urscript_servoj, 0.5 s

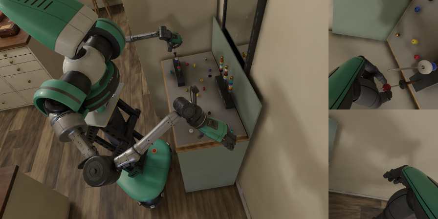R joints 70 41 -57 95 -131 83 -136, 578 -173 1158, 0 0 -100, 100 0 0, 96, tips 15 -12 123, 21 106 124, 4 106 125, -13 107 122, -28 104 102. L joints -41 40 41 121 16 -79 14, 243 601 990, -34 40 -85, -85 -51 10, 6, tips 16 -32 125, 15 -63 127, 7 -44 67, -10 -41 60, -22 -40 54. Torso joints 394. Base. Camera 580 -575 1865, -25 57 -78, 96 23 -14
servoj([1.2220, 0.7233, -0.9968, 1.6625, -2.2809, 1.4498, -2.3768]) # right
rq_move(0) # right
set_thumb([0.015, -0.012, 0.123]) # right
set_index([0.021, 0.106, 0.124]) # right
set_middle([0.004, 0.106, 0.125]) # right
set_ring([-0.013, 0.107, 0.122]) # right
set_little([-0.028, 0.104, 0.102]) # right
servoj([-0.7093, 0.7028, 0.7177, 2.1066, 0.2848, -1.3736, 0.2498]) # left
rq_move(238) # left
set_thumb([0.016, -0.032, 0.125]) # left
set_index([0.015, -0.063, 0.127]) # left
set_middle([0.007, -0.044, 0.067]) # left
set_ring([-0.010, -0.041, 0.060]) # left
set_little([-0.022, -0.040, 0.054]) # left
set_torso([0.394])
set_base([0.000, 0.000, 0.0000])

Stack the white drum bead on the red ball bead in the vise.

servoj([-0.6949, 0.7386, 0.8574, 2.1837, 0.3924, -1.5119, 0.1713]) # left
rq_move(204) # left
set_thumb([0.016, -0.021, 0.124]) # left
set_index([0.016, -0.072, 0.125]) # left
set_middle([0.007, -0.043, 0.070]) # left
set_ring([-0.010, -0.040, 0.063]) # left
set_little([-0.021, -0.040, 0.055]) # left
set_base([0.000, 0.000, -0.0002])
